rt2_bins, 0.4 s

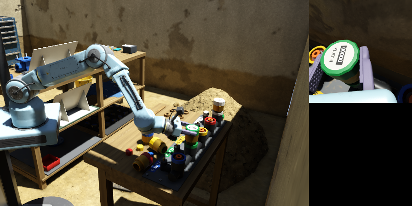R 731 -398 153, 94 -25 -25, -25 -97 2, 56. Base. Camera 341 -1201 674, 25 88 -41, 97 -26 3

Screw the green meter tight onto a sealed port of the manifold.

0 124 131 127 128 128 84 2 128 128 128
